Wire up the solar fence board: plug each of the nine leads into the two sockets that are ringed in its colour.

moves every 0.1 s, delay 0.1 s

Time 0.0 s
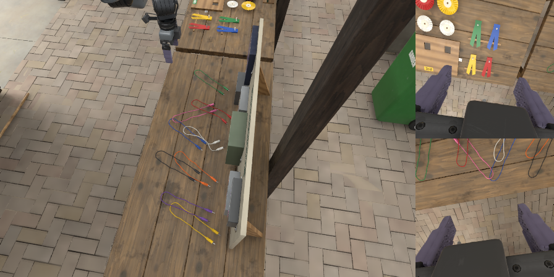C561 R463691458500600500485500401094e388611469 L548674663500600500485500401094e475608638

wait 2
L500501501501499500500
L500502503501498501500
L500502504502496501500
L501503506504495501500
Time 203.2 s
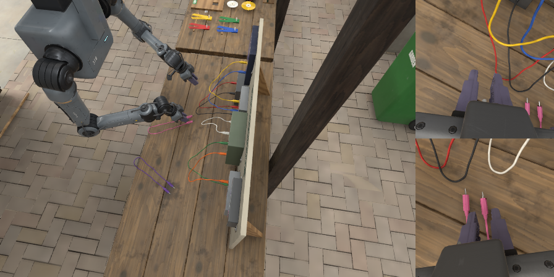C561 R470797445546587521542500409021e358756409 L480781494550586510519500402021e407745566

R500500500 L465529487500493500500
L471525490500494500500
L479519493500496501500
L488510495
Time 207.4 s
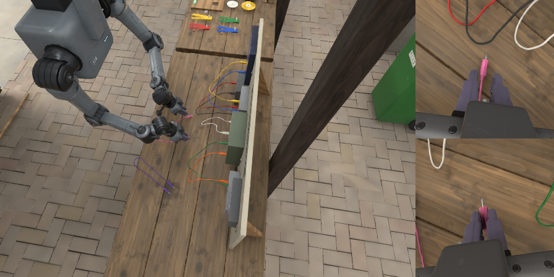C561 R472793412546587519538500408011e365755424 L468797456547587517533500406021e424745535

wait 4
L507514502500501500500
L513527504500502500500
L511528504
L506523502
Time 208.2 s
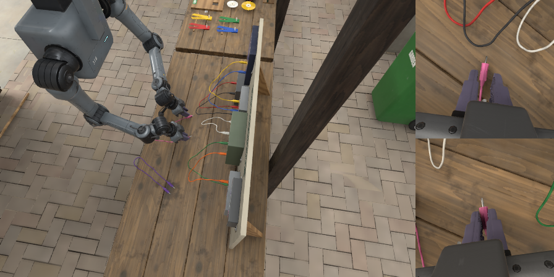C561 R472793412546587519538500408011e365755424 L472806457547587516532500405021e423745535

L502516500
L501510500
hold
L500501500
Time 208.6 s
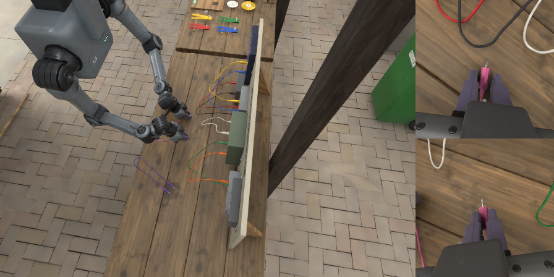C561 R472793412546587519538500408011e365755424 L473811457547587516532500405021e423745534

L500500499500500500479
hold
hold
hold
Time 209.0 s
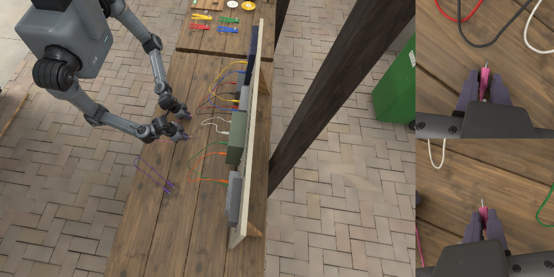C561 R472793412546587519538500408011e365755424 L473811457547587516531500405012e423745534

hold
hold
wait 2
R511487500500505500500 L498485502
R523474500500510500500 L499469503500502500500
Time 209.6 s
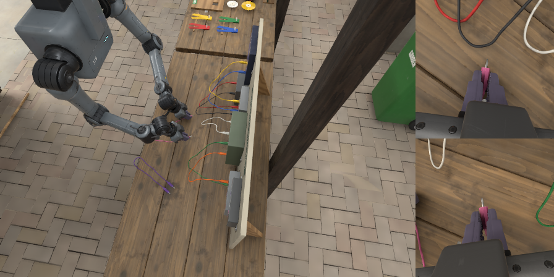C561 R474791412547587518535500406011e366755423 L472808457547587516531500405012e423745535

R531467500500512500500 L509461508500507500500
R533464499500514500500 L519458513500511500500
R534463499500514500500 L523456516500512500500
R535464499500514500500 L524456515500513500500
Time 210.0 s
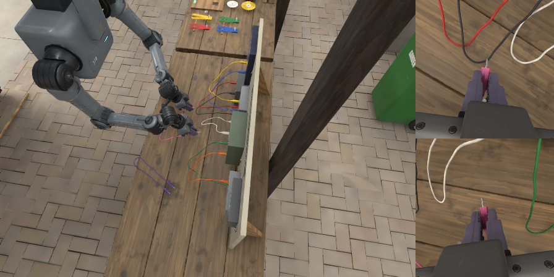C561 R488776412549587508516500401011e378755416 L479790462549587508517500402012e421745543

R537466498500513500500 L526456514500513500500
R538468497500512500500 L528458513500513499500
R539469497500512500500 L534464510501511499500
R539470497500512500500 L542471507501509500500
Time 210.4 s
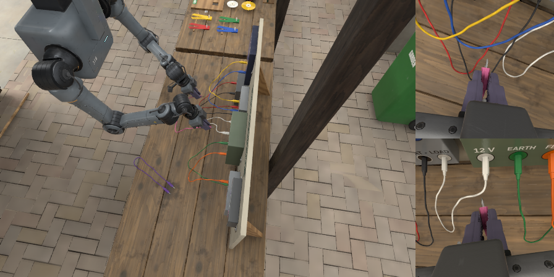C561 R505761411549587498496500400011e396749408 L492771468550587499498500400012e415749540

R533474497500510499500 L548479502500506500500
R524481498500507499500 L550483499500505499500
R512491500 L551485498500505499500
R504497500500501500500 L550485498500504500500
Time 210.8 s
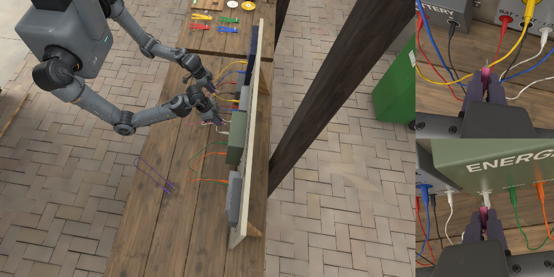C561 R516753411549587493485500401011e408743404 L514763468549587494489500401012e422746527

L542487498500503500500
L532490499500503499500
L517495499
L505498500
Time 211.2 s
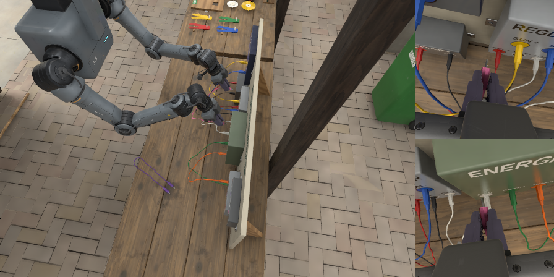C561 R516753411549587493485500401011e408743403 L528759468549587492485500401012e430740521

hold
hold
hold
B500498500
